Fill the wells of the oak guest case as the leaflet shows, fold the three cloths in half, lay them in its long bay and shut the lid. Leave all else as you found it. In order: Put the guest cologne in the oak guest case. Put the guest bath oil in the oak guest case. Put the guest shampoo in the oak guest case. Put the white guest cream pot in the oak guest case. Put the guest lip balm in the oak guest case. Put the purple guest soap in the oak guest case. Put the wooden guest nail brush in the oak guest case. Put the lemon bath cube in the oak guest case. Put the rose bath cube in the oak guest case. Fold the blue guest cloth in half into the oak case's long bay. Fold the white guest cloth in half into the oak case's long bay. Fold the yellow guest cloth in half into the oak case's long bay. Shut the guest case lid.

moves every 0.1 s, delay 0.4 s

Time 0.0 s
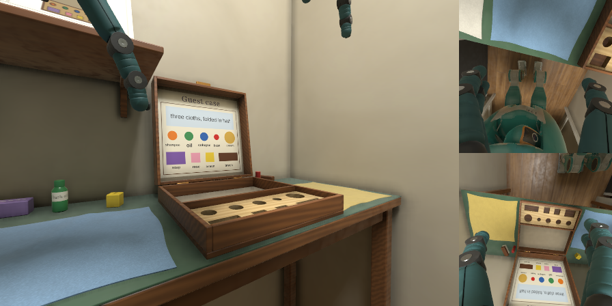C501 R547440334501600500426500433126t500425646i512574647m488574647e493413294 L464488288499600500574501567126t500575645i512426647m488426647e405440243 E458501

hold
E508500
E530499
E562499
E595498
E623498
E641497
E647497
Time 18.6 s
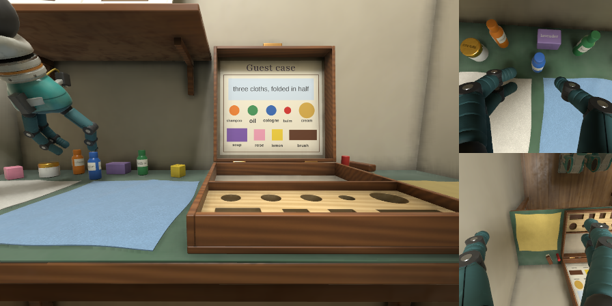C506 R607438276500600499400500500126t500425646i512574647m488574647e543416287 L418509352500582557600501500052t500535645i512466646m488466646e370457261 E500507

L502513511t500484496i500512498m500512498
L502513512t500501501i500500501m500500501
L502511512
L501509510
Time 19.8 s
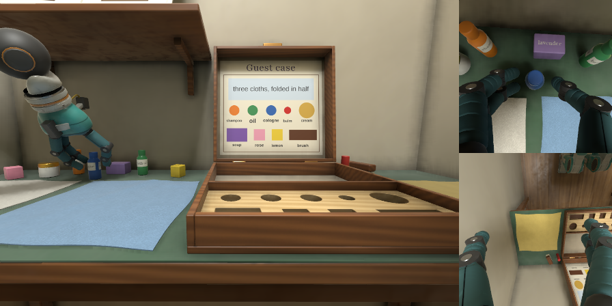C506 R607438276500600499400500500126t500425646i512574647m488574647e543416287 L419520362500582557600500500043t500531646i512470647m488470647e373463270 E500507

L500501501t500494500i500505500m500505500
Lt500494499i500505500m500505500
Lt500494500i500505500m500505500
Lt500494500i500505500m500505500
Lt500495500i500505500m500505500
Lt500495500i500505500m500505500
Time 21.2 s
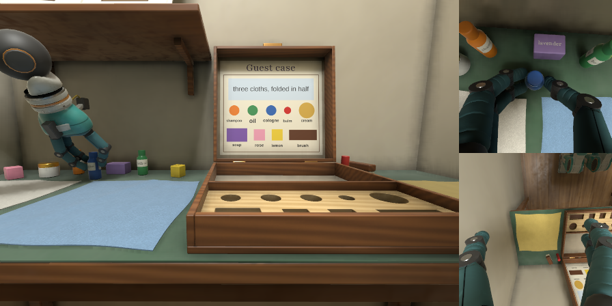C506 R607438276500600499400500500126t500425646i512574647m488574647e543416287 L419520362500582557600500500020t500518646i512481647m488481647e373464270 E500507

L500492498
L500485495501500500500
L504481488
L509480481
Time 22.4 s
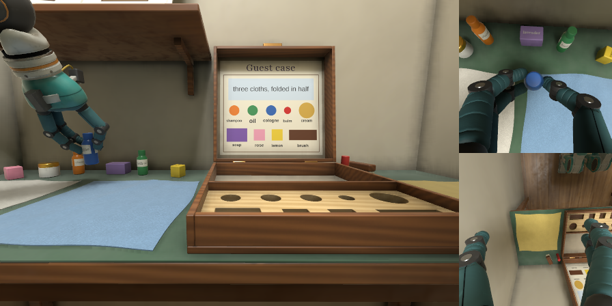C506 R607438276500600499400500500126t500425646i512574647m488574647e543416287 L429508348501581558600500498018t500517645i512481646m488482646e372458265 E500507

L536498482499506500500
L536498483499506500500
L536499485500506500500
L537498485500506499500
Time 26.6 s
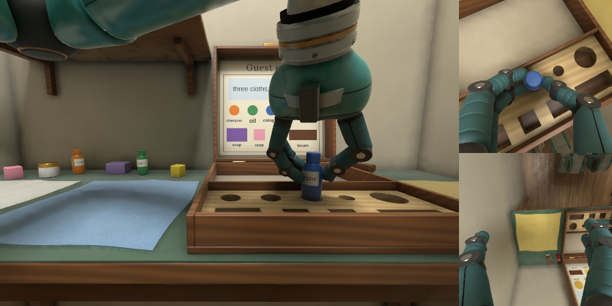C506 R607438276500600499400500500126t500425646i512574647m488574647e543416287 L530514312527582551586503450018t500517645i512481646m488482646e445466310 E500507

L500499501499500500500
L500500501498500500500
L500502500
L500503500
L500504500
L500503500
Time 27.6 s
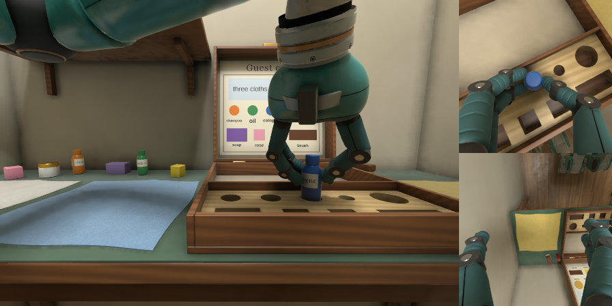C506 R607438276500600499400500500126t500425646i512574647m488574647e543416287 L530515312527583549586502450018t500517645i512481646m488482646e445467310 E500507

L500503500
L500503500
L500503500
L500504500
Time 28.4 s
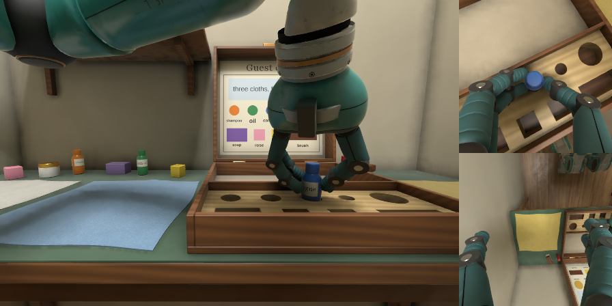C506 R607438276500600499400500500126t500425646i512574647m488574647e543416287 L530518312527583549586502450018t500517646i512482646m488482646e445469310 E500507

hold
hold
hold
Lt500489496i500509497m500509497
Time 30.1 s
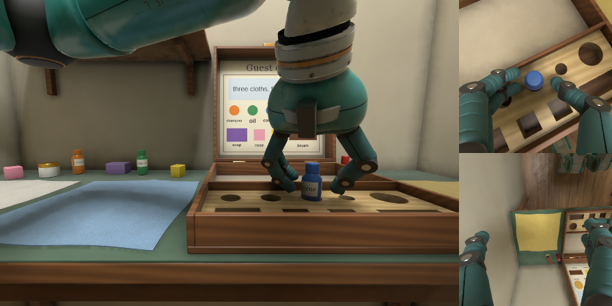C506 R607438276500600499400500500126t500425646i512574647m488574647e543416287 L530518312527583549586502450042t500530646i512471647m488471646e445469310 E500507

L498476496
L494473497500499500500
L482478501500496500500
L470486506500493499500
L464492509500493499500
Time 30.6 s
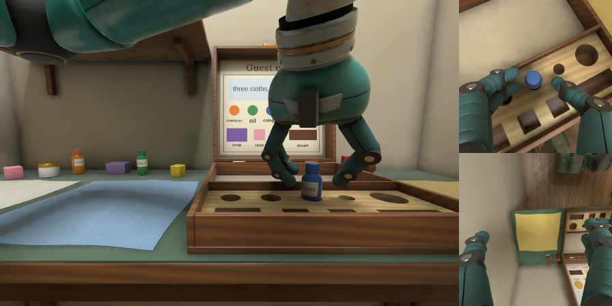C506 R607438276500600499400500500126t500425646i512574647m488574647e543416287 L530513311527583549586502450043t500531646i512470647m488470646e445465310 E500507

L462496511500494500500
L462497511500495500500
L462498511500495500500
L463498512500495500500
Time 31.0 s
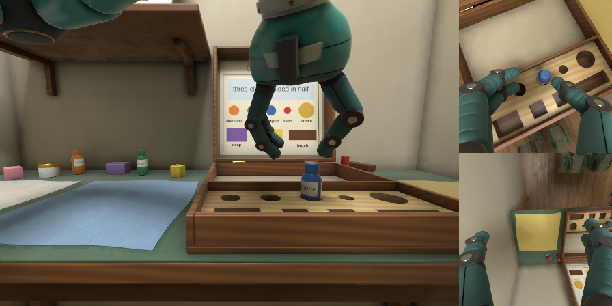C506 R607438276500600499400500500126t500425646i512574647m488574647e543416287 L523505312525582551589501455043t500531646i512470647m488470646e439462309 E500507

L463498513500495499500e461497486
L463500513500494500500
L463500514501494500500
L464501514500494500500
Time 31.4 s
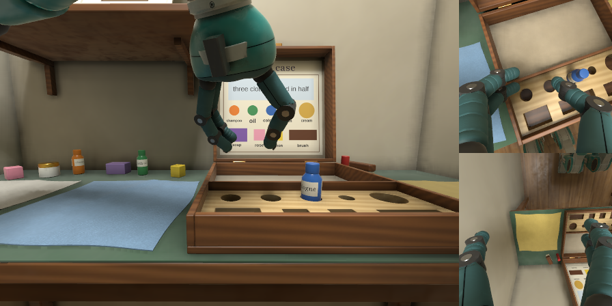C506 R607438276500600499400500500126t500425646i512574647m488574647e543416287 L506504316521582553592501462043t500531646i512470647m488470646e422462307 E500507

L464501514500494500500
L463503515500494500500
L464504516500494500500
L464504516500494500500
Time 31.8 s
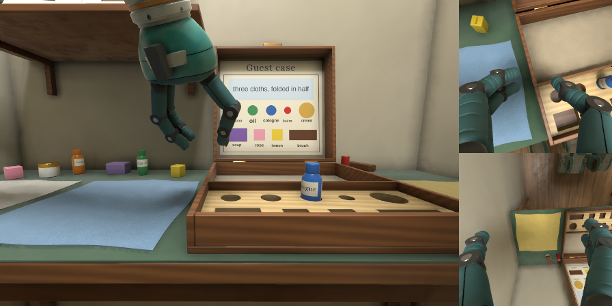C506 R607438276500600499400500500126t500425646i512574647m488574647e543415287 L488503323517582555596500471043t500531646i512470647m488470646e402461298 E500507

L465505516500494500500e477497478
L465506518500494500500
L467506519501494500500
L468507521500493501500
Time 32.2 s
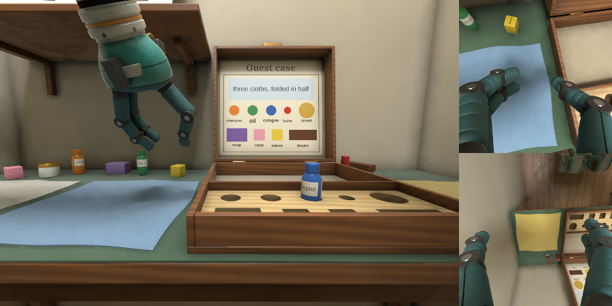C506 R607438276500600499400500500126t500425646i512574647m488574647e543415287 L472505330512582556598500479043t500531646i512470647m488470646e389462289 E500507

L470508524500493501500
L474510527500493500500
L478511530500493500500
L484513532500495500500
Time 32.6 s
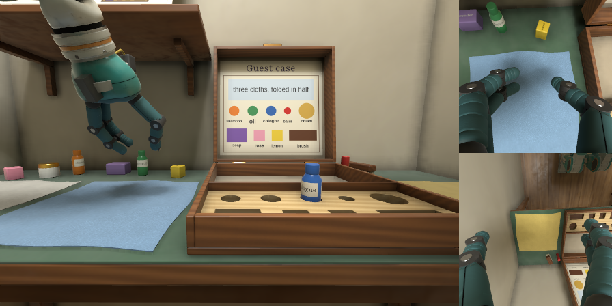C506 R607438276500600499400500500126t500425646i512574647m488574647e543416287 L459507337508582557599499487043t500531646i512470647m488470646e383462282 E500507

L489515534
L493515534e509508511
L496514532e509507511
L498510530e511506512
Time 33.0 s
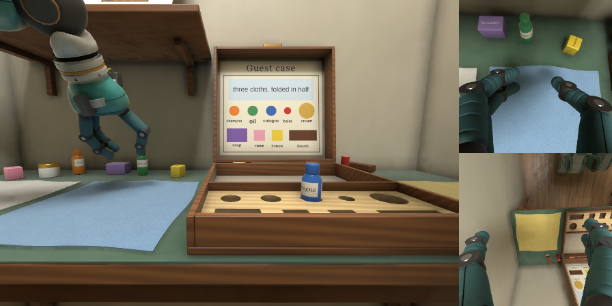C506 R607438276500600499400500500126t500425646i512574647m488574647e543416288 L447511348501582557600500498043t500531646i512470647m488470646e380464280 E500507

L500507526501500500500
L501504522
L500505516
L500501510
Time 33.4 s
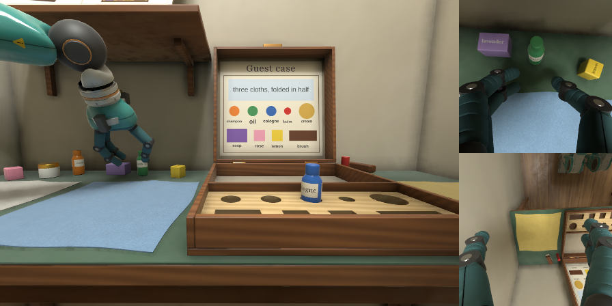C506 R607438276500600499400500500126t500425646i512574647m488574647e543416288 L443519364500583556600500500043t500531646i512470647m488470646e385468286 E500507

hold
hold
hold
L500500500t500495500i500505500m500504501
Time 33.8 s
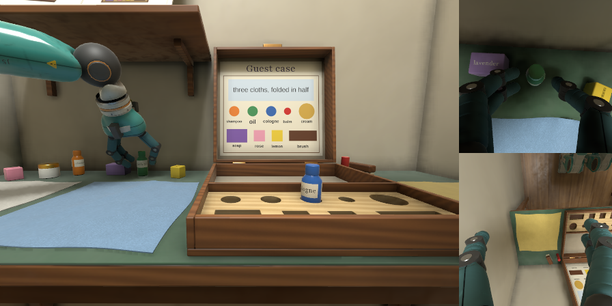C506 R607438276500600499400500500126t500425646i512574647m488574647e543416287 L443521372500582557600500500043t500531646i512470647m488470646e388470288 E500507

L501500501
Lt500494500i500505500m500505500
Lt500494500i500505500m500506500
Lt500495500i500505500m500506500
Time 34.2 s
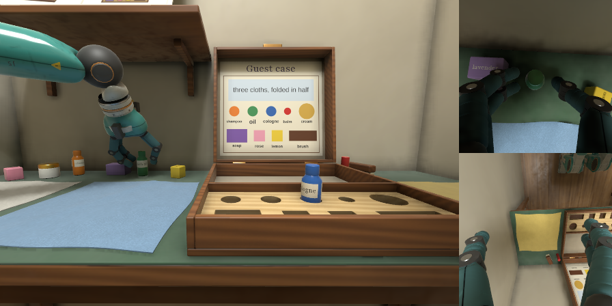C506 R607438276500600499400500500126t500425646i512574647m488574647e543416288 L443521373500582557600500500043t500531646i512470647m488470646e389471289 E500507

Lt500494500i500505500m500506500
Lt500495500i500505500m500506500
Lt500495500i500505500m500506500
Lt500499500i500506500m500506500
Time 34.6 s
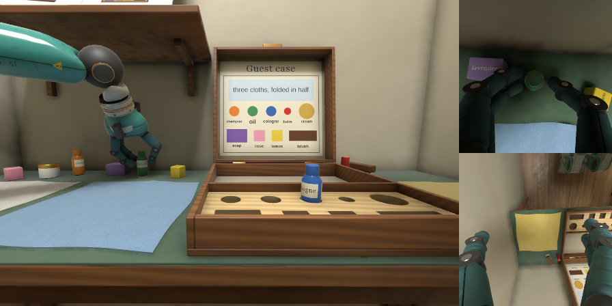C506 R607438276500600499400500500126t500425646i512574647m488574647e543416287 L444521374500582557600500500030t500523646i512477647m488476647e389471289 E500507

Lt500496499i500503499m500503499
Lt500491496i500505497m500506497
Lt500485494i500508496m500509496
Li500509497
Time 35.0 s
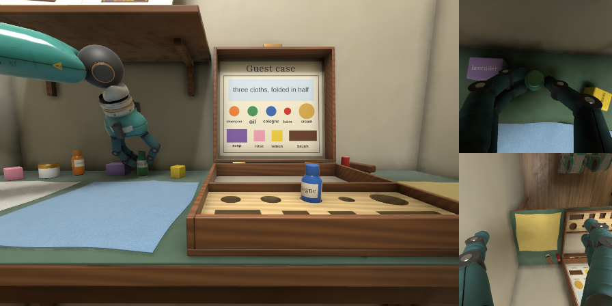C506 R607438276500600499400500500126t500425646i512574647m488574647e543416287 L444521374500582557600500500021t500519646i512481647m488481647e389471289 E500507

Lm500510496
L500499500i500510497
L500493497
L501487492500500499500
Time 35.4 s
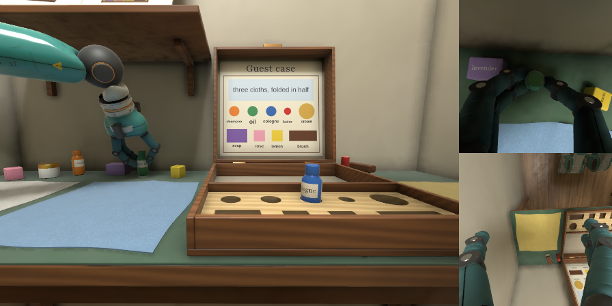C506 R607438276500600499400500500126t500425646i512574647m488574647e543416287 L444521374500582557600500500018t500518645i512482646m488483647e389471289 E500507

L503485483
L505487475
L509489468
L513491466500501500500
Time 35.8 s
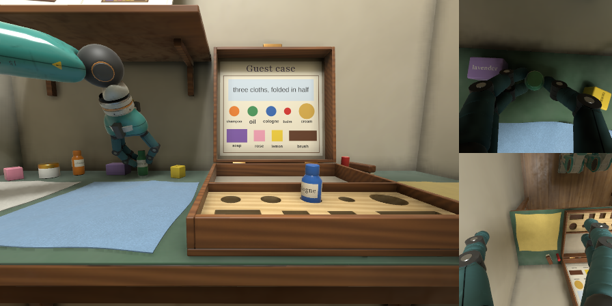C506 R607438276500600499400500500126t500425646i512574647m488574647e543416287 L444520373500582557600500500018t500518645i512482646m488483646e389470289 E500507

L518490467500504501500
L522489469499506500500
L525489472499507500500
L527490474500507500500
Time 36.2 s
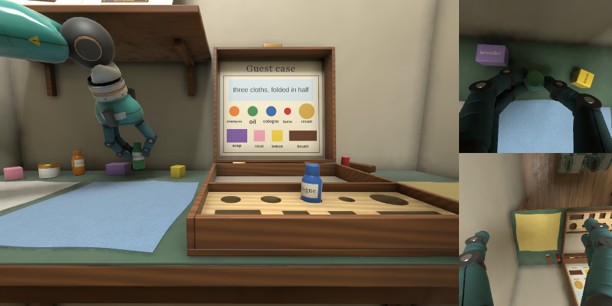C506 R607438276500600499400500500126t500425646i512574647m488574647e543416287 L446514363501582558600499500018t500518645i512482646m488483646e385467285 E500507

L529492475500507500500e510494509
L530493476499507500500e510494510
L530495475499507500500e514496512
L530496476500507500500
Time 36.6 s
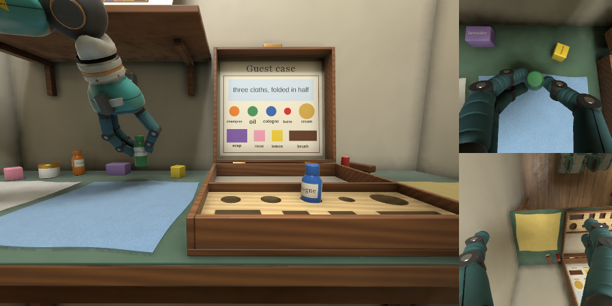C506 R607438276500600499400500500126t500425646i512574647m488574647e543416287 L455509349505582557600500492018t500518645i512482646m488483646e384465284 E500507

L531499476500508500500
L531499477500509500500
L532498477500509500500
L533499478499508500500
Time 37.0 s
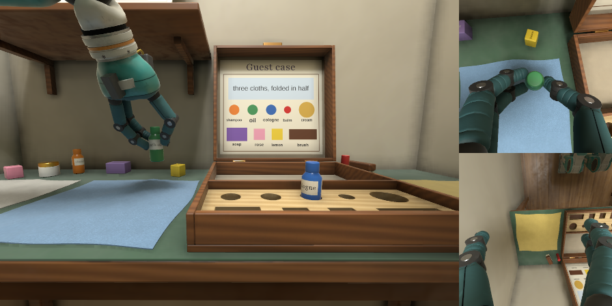C506 R607438276500600499400500500126t500425646i512574647m488574647e543415287 L470505337512582556598500480018t500518645i512482646m488483646e391462290 E500507

L533499479499508500500
L534499479500508500500
L534500480500508500500
L534502481500507500500e533497514
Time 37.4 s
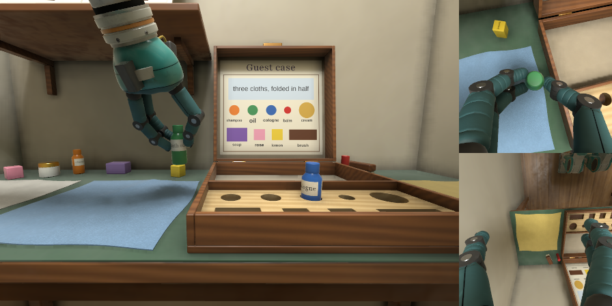C506 R607438276500600499400500500126t500425646i512574647m488574647e543415287 L482505328518582555595500469018t500518645i512482646m488483646e397462295 E500507

L533504483500506499500
L532506485500505499500
L527510490500504500500
L523511495500503500500
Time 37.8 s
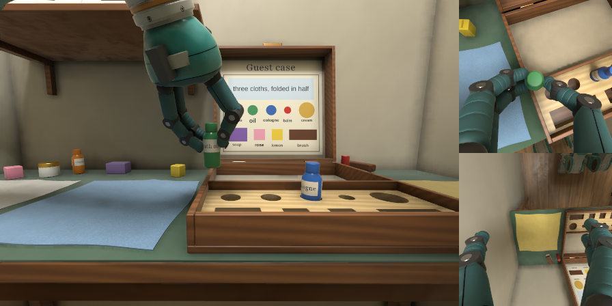C506 R607438276500600499400500500126t500425646i512574647m488574647e543415287 L499504318525582552590500457018t500518645i512482646m488483646e413462304 E500507

L517512498500502500500
L512512500
L506508500
hold
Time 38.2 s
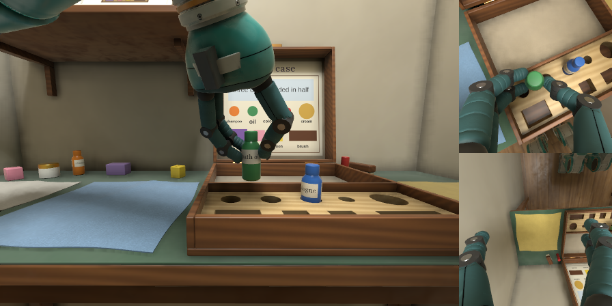C506 R607438276500600499400500500126t500425646i512574647m488574647e543416288 L510508312528582550587500451018t500518645i512482646m488483646e423464307 E500507

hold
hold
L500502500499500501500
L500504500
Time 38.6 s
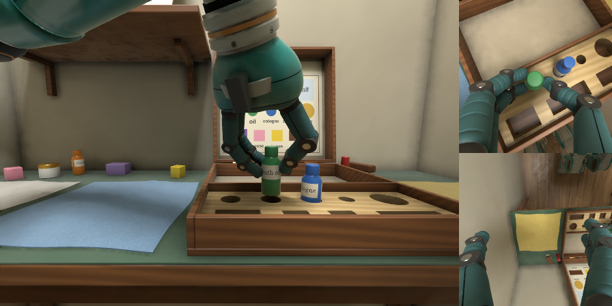C506 R607438276500600499400500500126t500425646i512574647m488574647e543416287 L516512312529582550587500450018t500518645i512482646m488483646e429467308 E500507

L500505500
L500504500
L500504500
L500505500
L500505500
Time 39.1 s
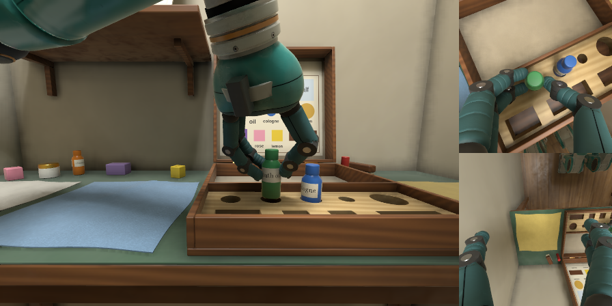C506 R607438276500600499400500500126t500425646i512574647m488574647e543416287 L516514312528583549587500450018t500518645i512482646m488483646e429468309 E500507

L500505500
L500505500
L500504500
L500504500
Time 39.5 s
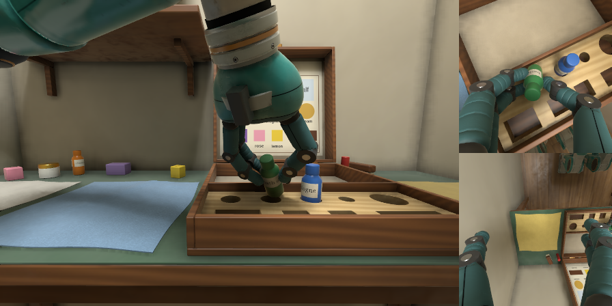C506 R607438276500600499400500500126t500425646i512574647m488574647e543416287 L516515312528583549587500450017t500517645i512483646m488484646e429469309 E500507

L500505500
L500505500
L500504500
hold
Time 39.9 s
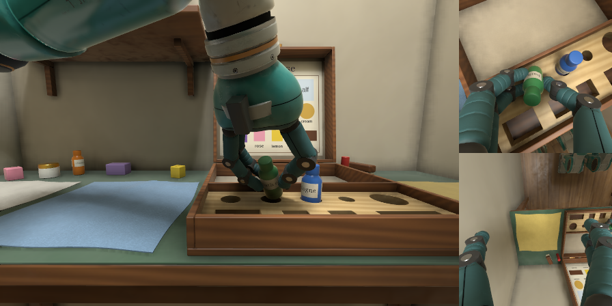C506 R607438276500600499400500500126t500425646i512574647m488574647e543416287 L516517312528583549587500450017t500517645i512483646m488484646e429470309 E500507

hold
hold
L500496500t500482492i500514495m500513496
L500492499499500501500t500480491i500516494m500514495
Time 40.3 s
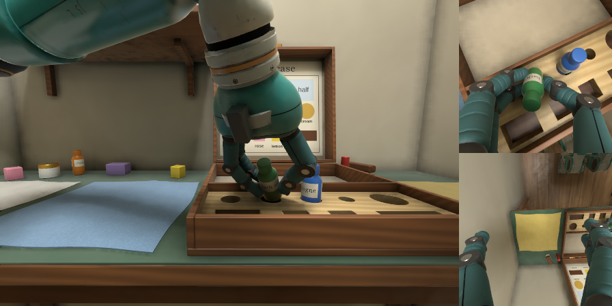C506 R607438276500600499400500500126t500425646i512574647m488574647e543416287 L516519312528582549586500450017t500517645i512483646m488484646e429472309 E500507

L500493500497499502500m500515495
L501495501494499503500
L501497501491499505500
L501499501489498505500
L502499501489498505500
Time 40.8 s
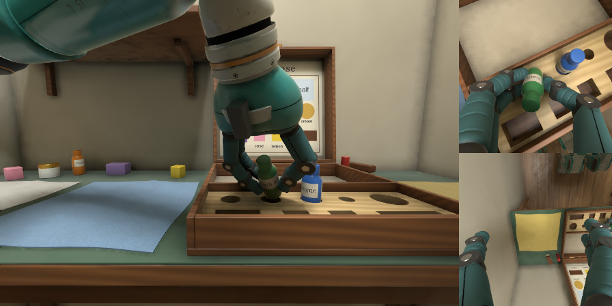C506 R607438276500600499400500500126t500425646i512574647m488574647e543416287 L516518311528583548587500450016t500516645i512483646m488484646e429471309 E500507

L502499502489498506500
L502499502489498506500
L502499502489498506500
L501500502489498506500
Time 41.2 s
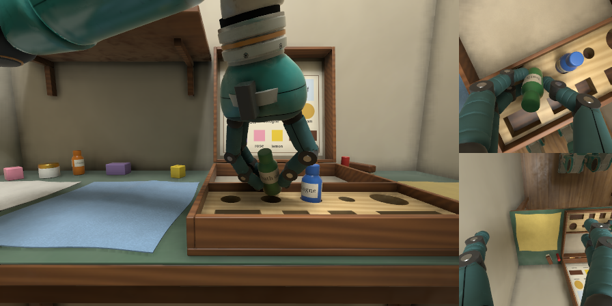C506 R607438276500600499400500500126t500425646i512574647m488574647e543416287 L516517312521590538588500452016t500516645i512483646m488484646e432469309 E500507

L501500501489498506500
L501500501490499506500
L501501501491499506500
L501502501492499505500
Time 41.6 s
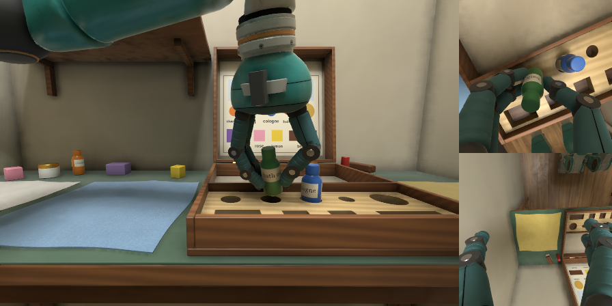C506 R607438276500600499400500500126t500425646i512574647m488574647e543416287 L517516312512596524589500455016t500516645i512483646m488484646e436467309 E500507

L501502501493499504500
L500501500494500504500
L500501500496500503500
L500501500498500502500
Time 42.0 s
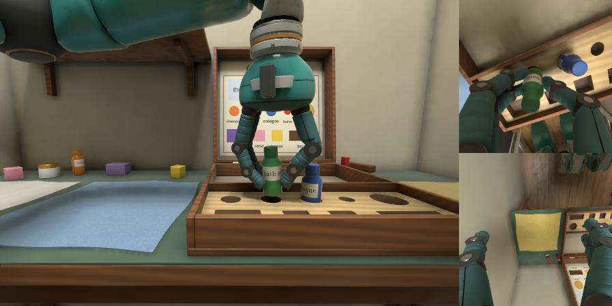C506 R607438276500600499400500500126t500425646i512574647m488574647e543416287 L517517312502600508590502457016t500516645i512483646m488484646e441467310 E500507

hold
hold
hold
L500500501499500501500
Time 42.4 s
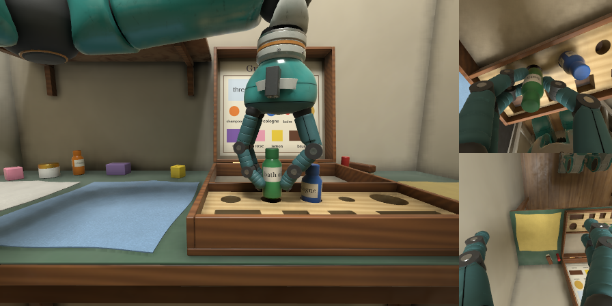C506 R607438276500600499400500500126t500425646i512574647m488574647e543416287 L517517312497600500590503457016t500516645i512483646m488484646e445468310 E500507

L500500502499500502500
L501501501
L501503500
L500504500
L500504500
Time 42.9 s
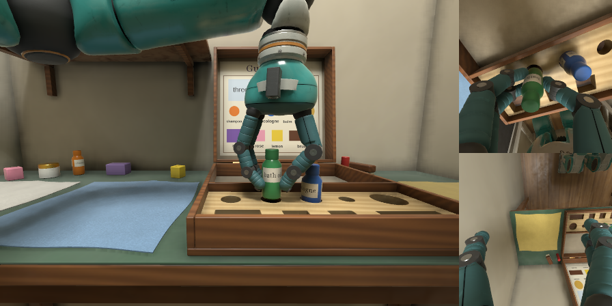C506 R607438276500600499400500500126t500425646i512574647m488574647e543416288 L517518312495600498590504457016t500516645i512483646m488484646e445468310 E500507

L500503500
L500503500
L500504500i500517493
L500504500
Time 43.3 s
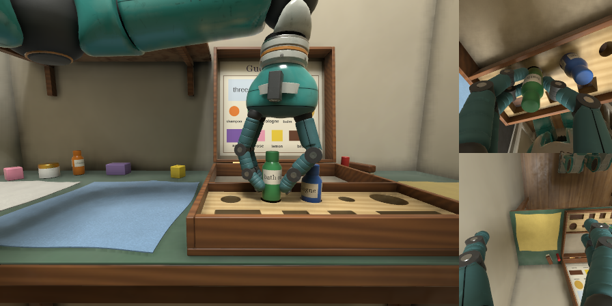C506 R607438276500600499400500500126t500425646i512574647m488574647e543416287 L517519313494600498590505457016t500516645i512483646m488484646e446468310 E500507

hold
hold
hold
Lt500490496i500509497m500508497
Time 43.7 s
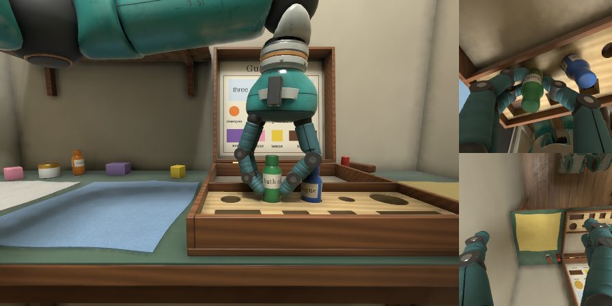C506 R607438276500600499400500500126t500425646i512574647m488574647e543416287 L517520313494600498590505457016t500516645i512483646m488484646e446469310 E500507

Lt500499500i500501500m500501500
Lt500501500i500499500m500499500
Lt500502500i500497500m500497500
Lt500503500i500496500m500496500
Lt500503500i500496500m500496500
Lt500503500
